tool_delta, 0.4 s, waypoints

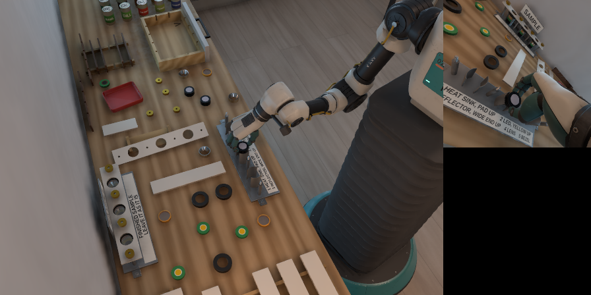R 70 1077 814, -3 99 9, -94 0 -35, 31, tips 14 23 124, 23 70 125, 6 68 125, -10 43 56, -22 42 51. Base. Camera 1158, 0 80 60, 100 0 0

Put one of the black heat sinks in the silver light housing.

R503500525500500501485t504534488i497479494m500485494r500499500l500500500 B500500500
